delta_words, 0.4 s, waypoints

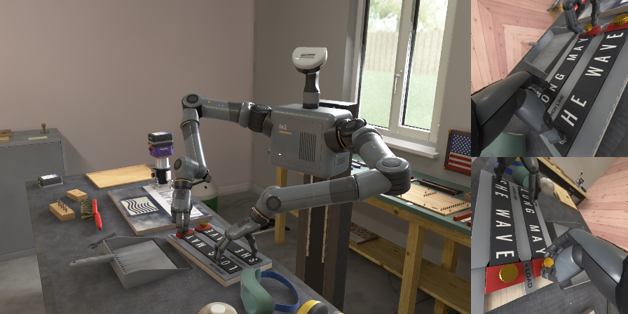R -175 622 1308, 0 100 0, -9 0 -100, 19, tips 17 29 123, 25 64 124, 6 64 124, -13 42 57. L 8 630 1126, -2 100 -1, 99 2 16, 96, tips 17 9 122, 29 -106 123, 6 -107 125, -18 -107 121. Base. Camera 674, 0 27 96, 100 -1 0

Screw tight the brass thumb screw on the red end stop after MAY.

R left 2 down 1 near 2 cw 39 close 15t501511497i500494498m500494498r500499501 L right 2 down 7 near 1 tipright 1t501499500m500502500
